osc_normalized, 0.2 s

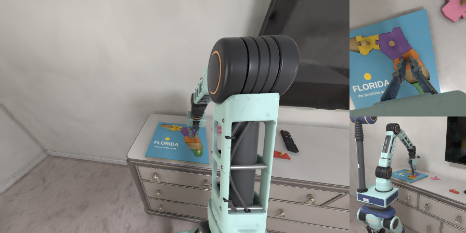R 515 -75 47, 20 -5 -98, -26 -96 0, 14. Base. Camera 7 121 563, 81 -13 -57, -15 -99 0

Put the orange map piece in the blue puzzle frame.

[0.000, 0.000, 0.000, 0.000, 0.000, 0.000, 0.47, 0.000, 0.000, 0.000]
